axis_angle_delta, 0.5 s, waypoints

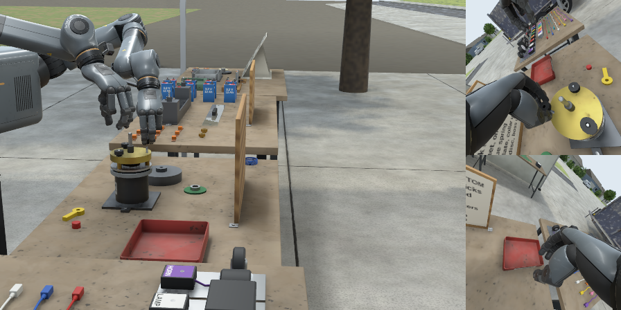R 672 -224 292, 1 0 -100, 97 -25 0, 33, tips 17 22 123, 26 71 125, 6 72 125, -13 41 67. L 596 19 189, 1 0 -100, -63 77 -1, 16, tips 17 -30 123, 25 -64 125, 6 -61 124, -14 -43 56. Base. Camera 1490 -1342 591, -40 87 -27, 91 42 1

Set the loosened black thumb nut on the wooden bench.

right position: 0.0 -0.1 0.0; rotation: 0.38 0.26 0.89 0.9; thumb: 0.0 0.0 0.1; index: 0.0 0.0 0.0; middle: 0.0 0.0 0.0; ring: 0.0 -0.1 0.0
left position: -4.4 2.4 3.0; rotation: 0.01 0.01 -1.00 16.4; gripper: 0.1; thumb: 0.2 -1.9 -0.7; index: -0.1 0.9 -0.3; middle: 0.0 0.7 -0.3; ring: 0.0 0.1 0.1
base: 0.0 0.0 0.1
